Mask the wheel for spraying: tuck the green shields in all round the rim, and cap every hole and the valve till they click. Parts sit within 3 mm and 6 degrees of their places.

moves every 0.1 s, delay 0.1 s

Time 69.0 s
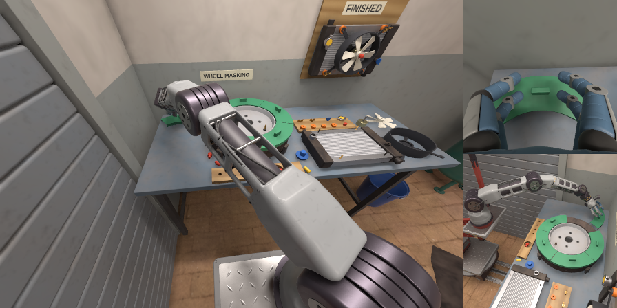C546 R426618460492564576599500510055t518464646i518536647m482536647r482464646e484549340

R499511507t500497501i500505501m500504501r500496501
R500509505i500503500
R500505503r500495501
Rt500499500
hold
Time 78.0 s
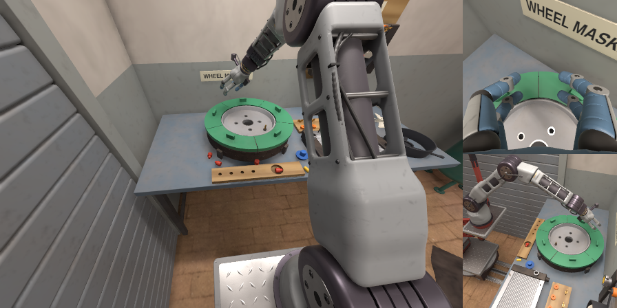C546 R502582456458575550577500564061t518461647i518538646m482539647r482461647e538502336

R526504524496521497500
R524507521496521498500
R520512517496520498500
R514516513496519498500
R508519508496516499500
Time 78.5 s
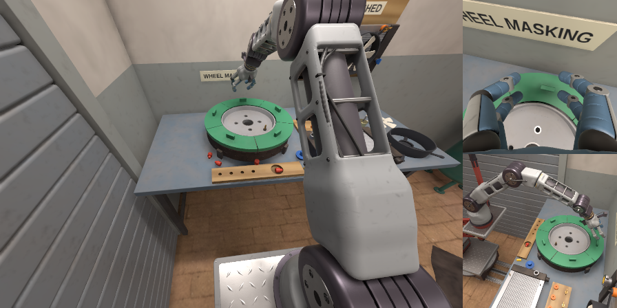C546 R516585468481581556595500532061t518461647i518538646m482539647r482461647e537509342

R504518503497513499500
R502515501498509499500
R500511501499506499500
R500506500
R499501500500501500500
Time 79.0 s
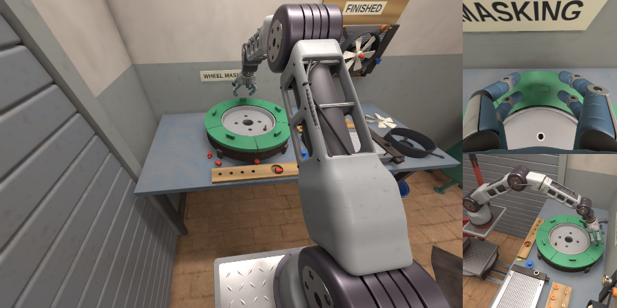C546 R519594470494584554599500511061t518461647i518538646m482539647r482461647e534515346

R500500500
hold
hold
hold
R500506503t500503500i500498500m500497500r500503500
R501512506500501500500t500508499i500488499m500488499r500512499
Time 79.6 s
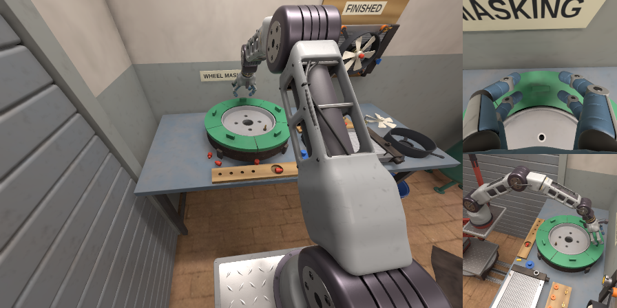C546 R519594470495584554599500511061t518461647i518538646m482539647r482461647e534515346

R501516507t500501500i500499500m500499500r500501500
R500514506t500504499i500494499m500494499r500507499
R500512505t500498500i500504500m500504500r500496500
R500510503r500498500
R500505502i500503501
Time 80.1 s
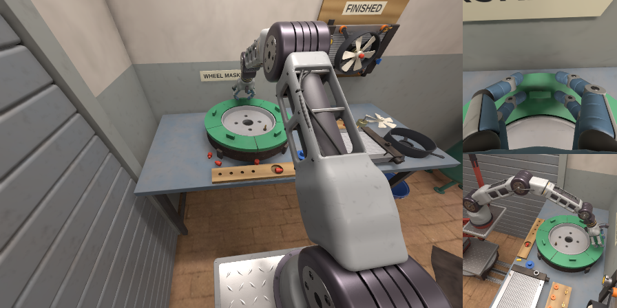C546 R519601473495584554600500510051t518466646i518533646m482533646r482467646e534521349

hold
hold
hold
Rm500483501r500518500
Rm500484502r500517502
Rm500484501r500517501
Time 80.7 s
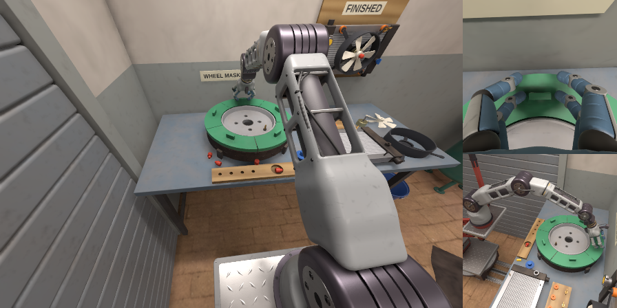C546 R519602474495584554600500510055t518465646i518536647m482530647r482471647e534522350

Rm500482499r500518499
Rm500480497r500521497
Rr500521496
Rm500480496
Rm500480495
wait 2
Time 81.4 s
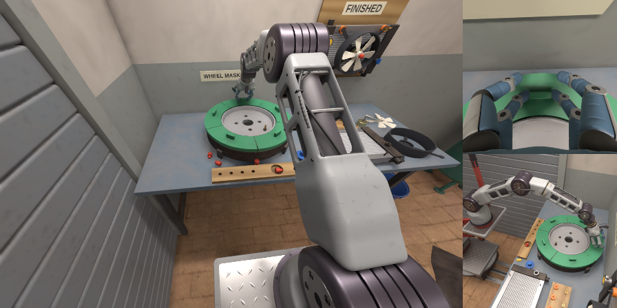C546 R519601473495584554600500510055t518465646i518536647m482526651r482475651e534521350

R500503500
hold
R500502500
hold
hold
R500501500
R500500500
hold
R500500500
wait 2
R500500499
R500499498
hold
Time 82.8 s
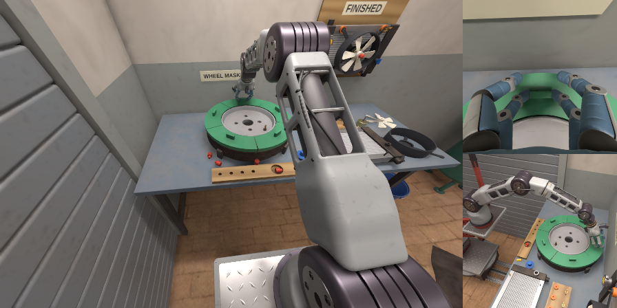C546 R519601473495584554600500510055t518465646i518536647m482526651r482475651e534521349

hold
hold
Rm500509500r500491500
Rm500513500r500486500
Rm500517499r500482499
Rm500508499r500491499
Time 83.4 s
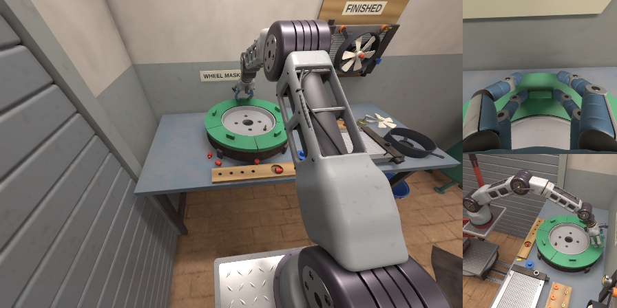C546 R519601473495584554600500510055t518465646i518536647m482533651r482467651e534520349

Rm500499498r500501498
Rm500494497r500506497
Rm500494497r500506497
hold
hold
R500493500
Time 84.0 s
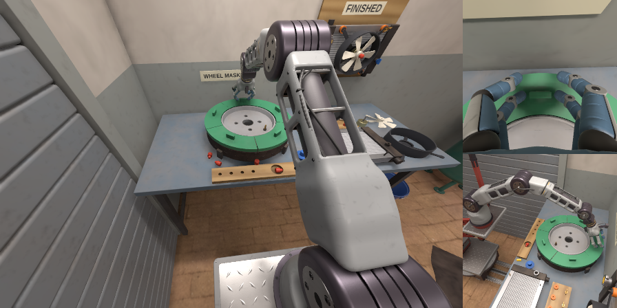C546 R519601473495584554600500510055t518465646i518536647m482533647r482467647e534520349

R499486500
R499478500
R500476500
R500478500
R500483500
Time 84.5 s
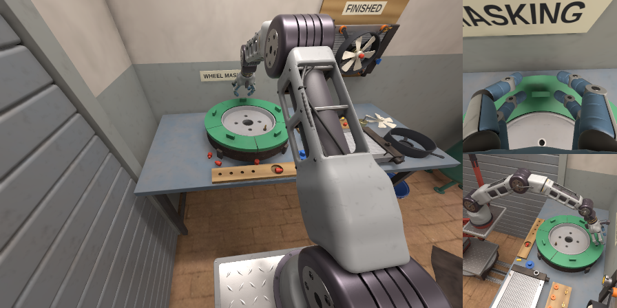C546 R519592473495584555600500510055t518465646i518536647m482533647r482468647e534517347

R500491500
hold
hold
hold
B499500499
B496500491
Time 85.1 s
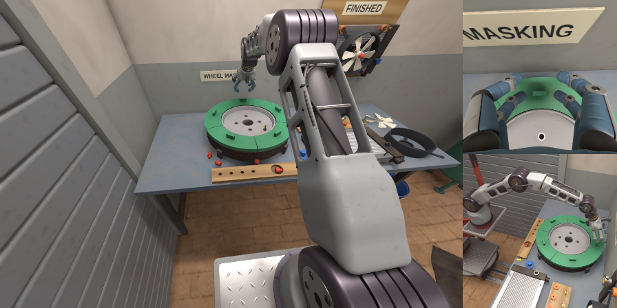C546 R519589473495584554600500510055t518465646i518536647m482533647r482468647e534516347

B490500477
B482500460
B476499446
B471498436
B469497430
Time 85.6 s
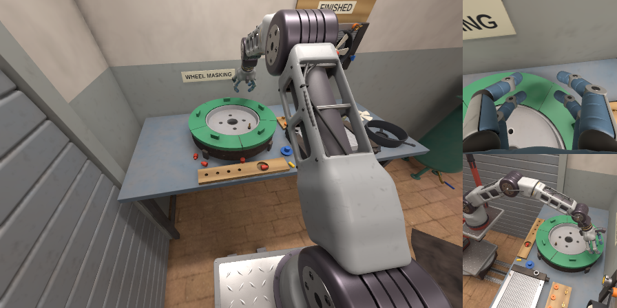C546 R519589473495584554600499510055t518465646i518536647m482533647r482468647e534516347

B469496429
B472495432
B476494440
B482494452
B488495468
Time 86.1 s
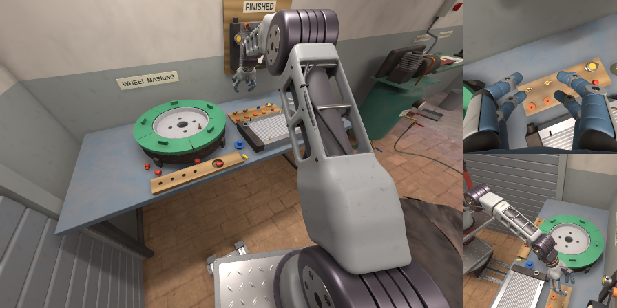C546 R519589473495584554600500510055t518465646i518536647m482533647r482468647e534516347

B494497485
hold
hold
hold
hold
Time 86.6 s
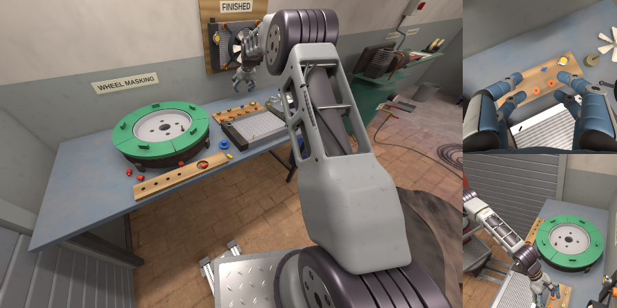C546 R519589472495584554600500510055t518465646i518536647m482533647r482468647e534516347

R499496500499496497500i500499500m500499500r500502500
R498491499497491493500t500504501i500495500m500495500r500504500
R496485498496485488500
R494481496496480484500t500505501i500495500
R493479492496476481500t500501500i500499500r500502500
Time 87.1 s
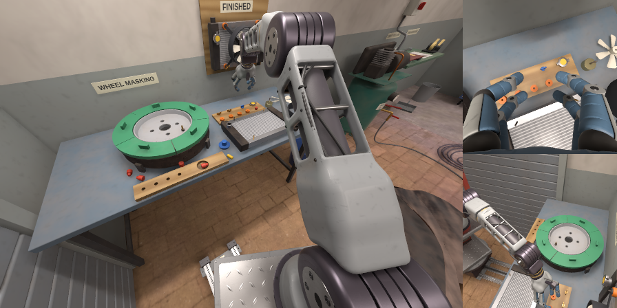C546 R518584472497586550596488525048t518468647i518532647m482529647r482471647e532518348

R492481489496474480500t500509498i500487497m500488497r500513497
R491483484496473479500t500503500i500498500m500500499r500501500
R490487479495473479500t500502500i500499500m500502500
R490491475495472480500r500494501
R490495473494472480500
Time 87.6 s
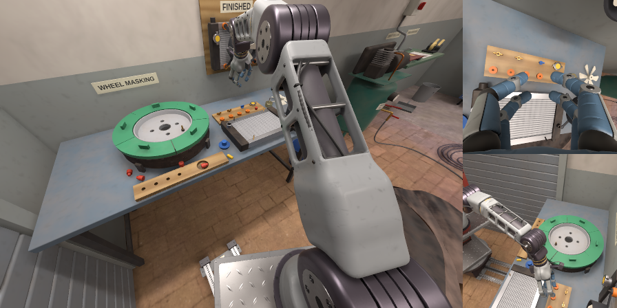C546 R513576464508589545563461567038t518473647i518527646m482526646r482474647e528512343

R491498471494472480500
R491501470493472481500
R492502470493472481500
R492502470493472481500
R492503469492472481500
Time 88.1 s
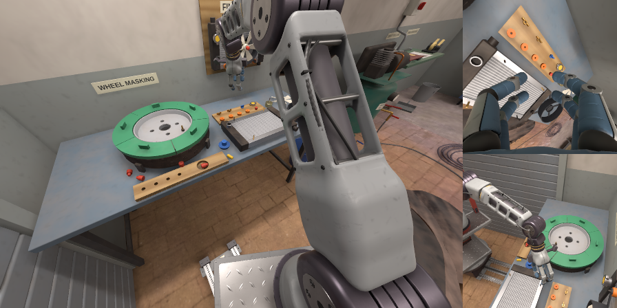C546 R509575450517590541512457589039t518472647i518528646m482528646r482472647e524502335

R493503469492472482500
R494503469491472482500
R495502469491472482500
R495502470491472482500
R495501470491472482500
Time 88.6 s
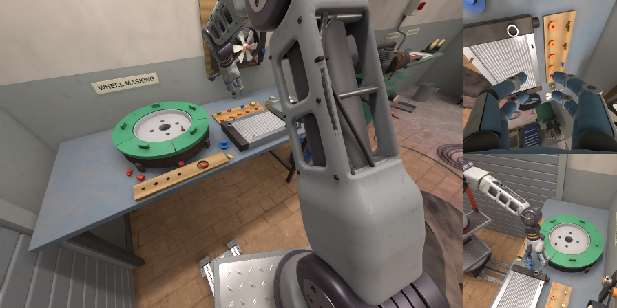C546 R506577432527588540449479583040t518472647i518528646m482528646r482472647e521492322

R496501470490472482500
R497501470490472482500
R498501471490472482500
R497500471490472482500
R497500471490472482500
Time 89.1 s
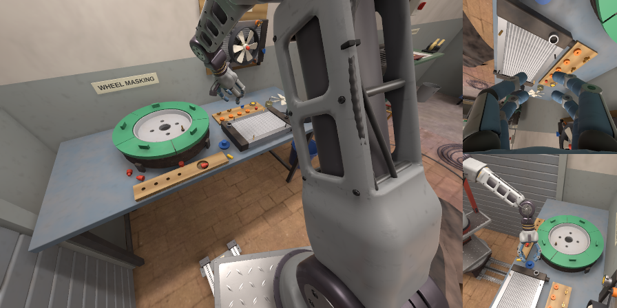C546 R504577416535584541413514546040t518472647i518528646m482528646r482472647e519485312

R497500472490473482500
R498500473489473481500
R498501474489473481500
R497503476489473481500
R497505477489473482500
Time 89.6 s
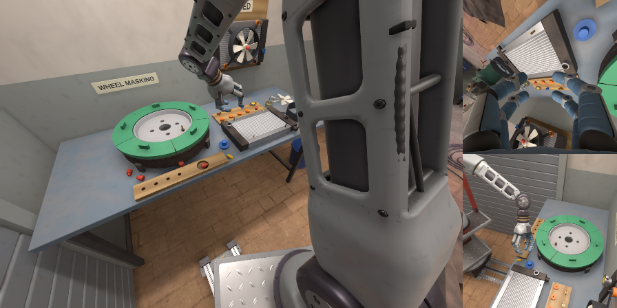C546 R503577403541580545411546500040t518472647i518528646m482528646r482472647e518481304

R497508480489473482500
R497510483489473481500
R496515487489473480500
R496517491489474481500
R496520495489474481500
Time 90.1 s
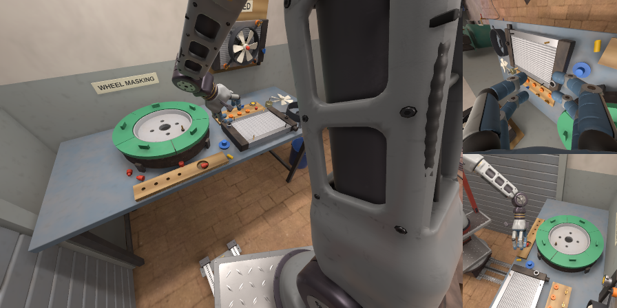C546 R501583393544573551449568447040t518472647i518528646m482528646r482472647e516479300

R496521498489473481500
R496522501489473480500
R496523502489474480500
R495523504490474481500
R495523505490474481500
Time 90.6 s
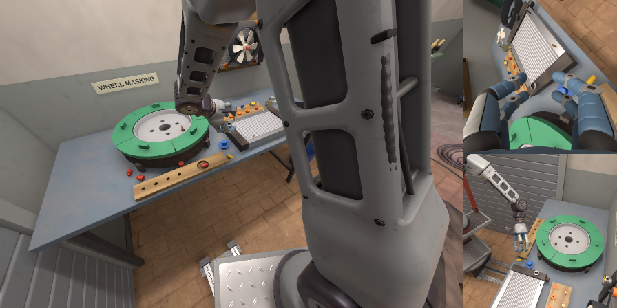C546 R499593393544569558500564423040t518472647i518528646m482528646r482472647e511483303

R494524505489474480500
R493524505489474479500
R493523505490474479500
R493524505490474480500
R493524504491475480500
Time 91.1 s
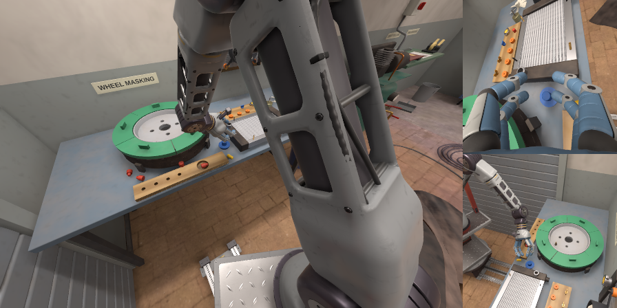C546 R496605396540565565557538427040t518472647i518528646m482528646r482472647e505489310

R493523503492477481500
R493520502494481483500
R495516502496484486500
R496511501499489490500
R497507500500493494500
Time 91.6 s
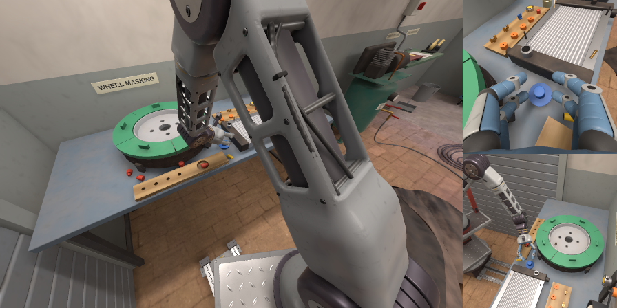C546 R492617398534562571589504454040t518472647i518528646m482528646r482472647e499497316

R498504500500496497500
hold
hold
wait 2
R502505504
R503511507
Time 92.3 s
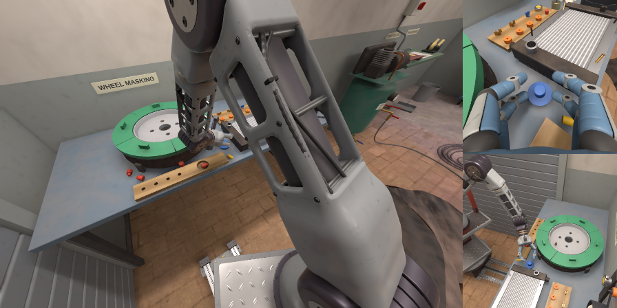C546 R491618398533560573591500459040t518472647i518528646m482528646r482472647e499498317

R503513508
R503511507
R503510506
R502508505
R501505503
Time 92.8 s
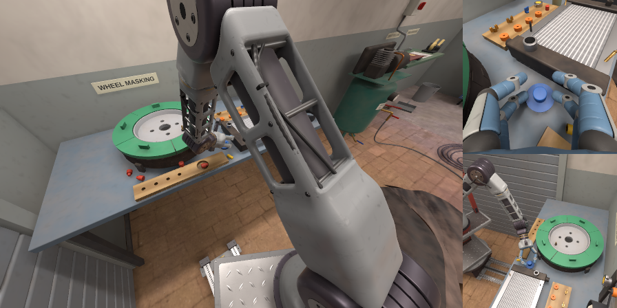C546 R493624401533560573591500459040t518472647i518528646m482528646r482472647e498502321

hold
hold
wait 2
Rm500492500r500508500
Rm500483500r500518499
Rm500483499r500518498
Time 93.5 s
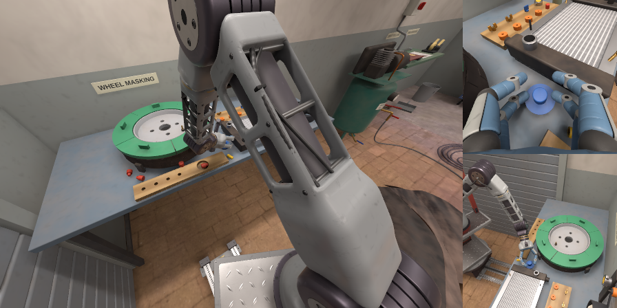C546 R493625402533560573591500459040t518472647i518528646m482525646r482475647e498503322

Rm500482498r500518497
Rm500480495r500520495
Rm500479494r500520494
Rr500520494
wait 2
R500491500
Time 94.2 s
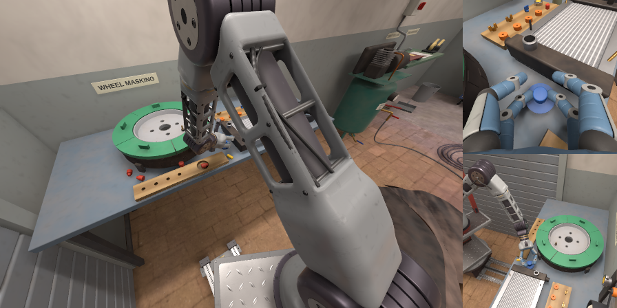C546 R493625402533560573591500459040t518472647i518528646m482518649r482482649e498503322

R500481500500499500500
R500470500499497500500
R500464501499495500500
R498452501499492500500
R493445502498490501500
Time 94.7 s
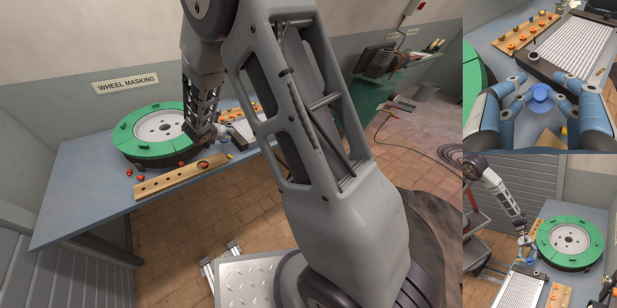C546 R492609402528561574594500466040t518472647i518528646m482518649r482482649e505491313

R478447503498489501500
R461458505499488500500
R446475506499487500500
R440489508499487500500
R436499508500487501500
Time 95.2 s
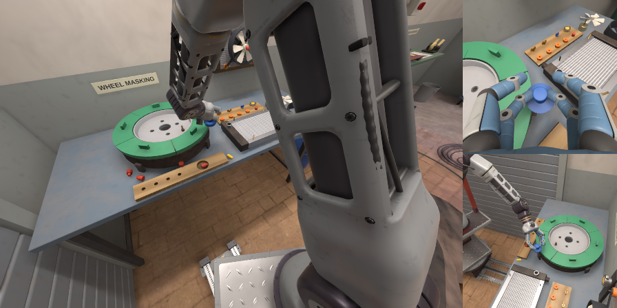C546 R471590405511563577599499487040t518472647i518528646m482518649r482482649e507485304

R436501508501487501500
R436503508501487501500
R437506508501487500500
R440511507501487500500
R444514506502487501500
